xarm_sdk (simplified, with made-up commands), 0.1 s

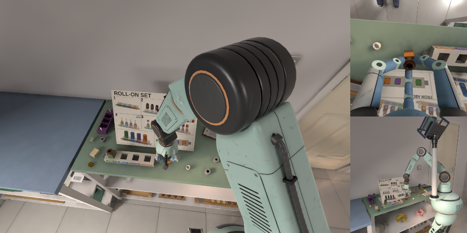R 336 283 882, -1 -1 -100, 43 90 -1, 23, tips 0 -18 147, 18 11 146, -18 10 146. Base. Camera 44 218 1562, 62 7 -78, 11 -99 0
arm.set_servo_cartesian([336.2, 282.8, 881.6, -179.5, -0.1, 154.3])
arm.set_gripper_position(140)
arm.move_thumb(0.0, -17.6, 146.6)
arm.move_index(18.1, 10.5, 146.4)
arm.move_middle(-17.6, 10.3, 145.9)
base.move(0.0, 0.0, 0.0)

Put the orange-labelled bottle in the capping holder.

arm.set_servo_cartesian([336.4, 283.0, 895.3, -179.5, -0.1, 154.3])
arm.set_gripper_position(48)
arm.move_thumb(0.0, -12.9, 144.6)
arm.move_index(10.6, 6.6, 143.4)
arm.move_middle(-12.1, 6.6, 143.7)
base.move(-0.1, 0.0, 0.0)
